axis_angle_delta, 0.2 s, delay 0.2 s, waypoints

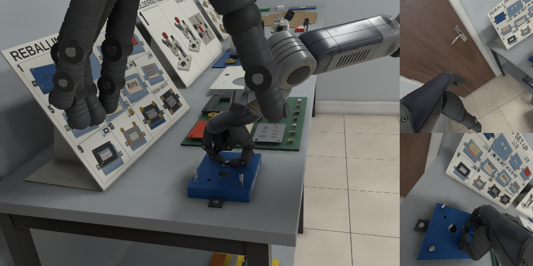R 445 -122 19, 0 0 -100, 94 -34 0, 7, tips 18 31 107, 18 61 108, 7 45 64, -10 42 58, -22 41 52. L 362 289 303, 0 0 -100, -100 0 0, 96, tips 15 12 123, 21 -106 124, 4 -106 125, -13 -107 122, -28 -104 102. Base. Camera 272 521 390, 30 -86 -41, -95 -29 -9

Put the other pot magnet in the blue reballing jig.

right position: 0.0 0.0 0.1; rotation: -0.96 0.16 0.21 0.3; gripper: 0.6; thumb: 0.1 -0.1 0.0; index: 0.0 0.0 0.0; middle: 0.0 0.0 0.0; ring: -0.1 0.0 0.1; little: 0.0 0.0 0.0
left position: 0.0 -0.1 0.0
base: 0.1 0.0 0.0
